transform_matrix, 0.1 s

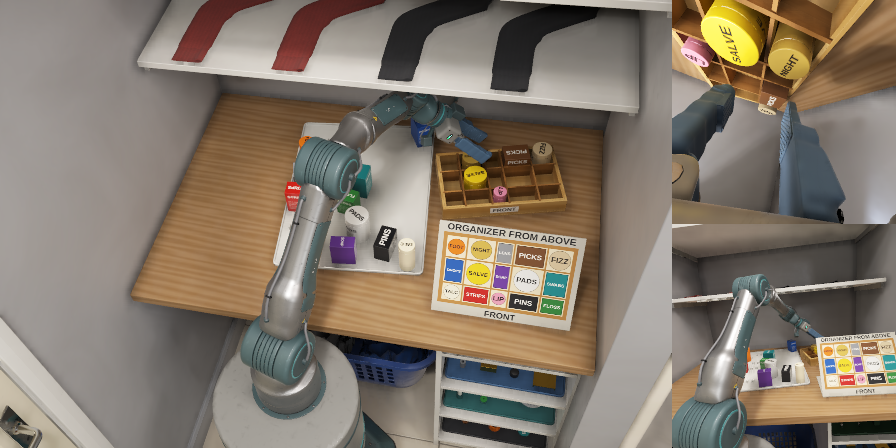R 716 -307 113, 28 -68 -68, 92 38 0, 59. Base. Camera -626 -467 1526, 56 25 -79, 29 -95 -9
matrix: -0.261 0.923 0.283 0.716 0.624 0.385 -0.680 -0.307 -0.737 -0.001 -0.676 0.113; gripper: 0.059
base: 0.000 0.000 0.000

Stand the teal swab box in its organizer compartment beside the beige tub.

matrix: -0.205 0.953 0.224 0.689 0.642 0.304 -0.704 -0.246 -0.739 0.000 -0.674 0.118
